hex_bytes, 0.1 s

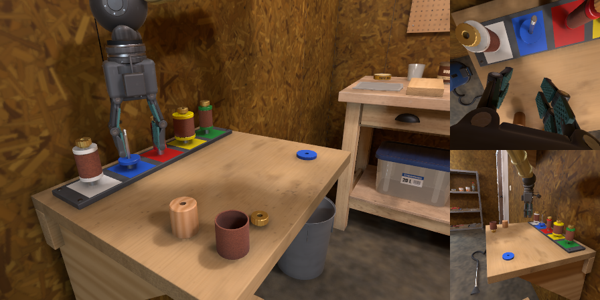R -168 181 513, -1 100 1, 91 1 42, 57. Base. Camera 1165, -2 37 93, 100 4 0

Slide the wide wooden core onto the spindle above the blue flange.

6CB83682C800800800844800800800
